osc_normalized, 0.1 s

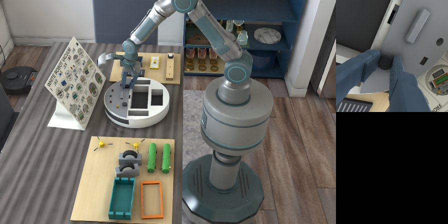R 569 -112 839, 20 5 -98, 96 19 20, 23. Base. Camera 337 1475 2103, 0 -74 -67, -100 -2 2

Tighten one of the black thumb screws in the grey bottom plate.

[-0.001, -0.014, 0.000, 0.001, 0.002, -0.250, 0.73, 0.000, 0.000, 0.000]
